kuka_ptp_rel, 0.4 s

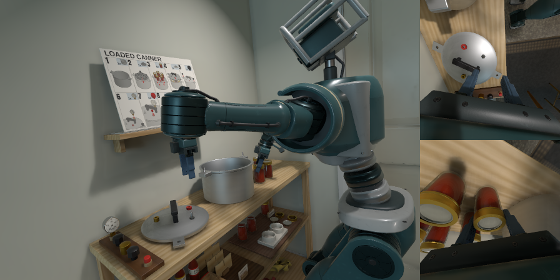R joints 104 53 -124 124 -113 48 -135, 430 -171 77, 33 22 -92, -56 83 0, 57. L joints 115 70 -108 114 -80 93 -68, 395 329 202, -2 1 -100, -94 35 2, 50. Torso joints 375. Base. Camera -151 789 397, 68 -73 -13, -74 -67 -12

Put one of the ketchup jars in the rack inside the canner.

R: PTP_REL {A1 6.88, A2 0.96, A3 4.22, A4 3.51, A5 9.12, A6 6.31, A7 -1.07}
R: GRIP(47.1)
L: PTP_REL {A1 0.00, A2 0.05, A3 0.00, A4 0.03, A5 -0.02, A6 -0.01, A7 -0.02}
